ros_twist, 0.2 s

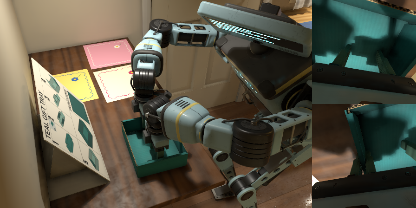R 555 -45 33, 1 0 -100, -4 100 0, 9. L 550 95 15, 0 0 -100, -3 100 0, 64. Base. Camera 768 739 823, -24 -72 -65, -95 30 2

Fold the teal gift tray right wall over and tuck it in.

right_twist: {linear: {x: -0.001, y: -0.002, z: -0.019}, angular: {x: 0.00, y: 0.00, z: 0.00}}
right_gripper: {position: 0.008}
left_twist: {linear: {x: 0.000, y: 0.000, z: 0.000}, angular: {x: 0.00, y: 0.00, z: 0.00}}
left_gripper: {position: 0.064}
cmd_vel: {linear: {x: 0.000, y: 0.000}, angular: {z: 0.00}}
